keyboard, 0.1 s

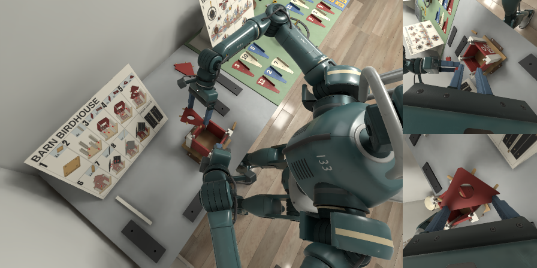R 54 661 349, -10 89 -44, -54 33 78, 96. L 109 579 175, 15 71 69, -16 71 -69, 28. Base. Camera 819, 9 92 37, 99 -10 0

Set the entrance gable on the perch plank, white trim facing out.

R> d5 r3 s9 k1 q3 j2 x10
